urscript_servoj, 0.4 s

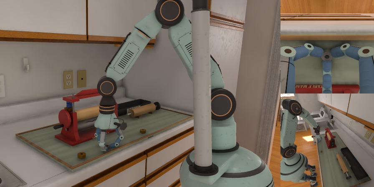R joints -41 21 122 -8 33 -13, 291 270 11, -1 0 -100, 49 87 0, 17, tips 0 -17 132, 14 8 132, -14 8 132. Torso joints 292. Base. Camera -379 868 426, 63 -75 -21, -76 -65 4
servoj([-0.7239, 0.3597, 2.1303, -0.1345, 0.5733, -0.2230])
rq_move(225)
set_thumb([0.000, -0.017, 0.132])
set_index([0.014, 0.008, 0.132])
set_middle([-0.014, 0.008, 0.132])
set_torso([0.292])
set_base([0.000, 0.000, 0.0000])

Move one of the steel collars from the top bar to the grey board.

rq_move(198)
set_thumb([0.000, -0.025, 0.132])
set_index([0.022, 0.013, 0.132])
set_middle([-0.022, 0.012, 0.132])
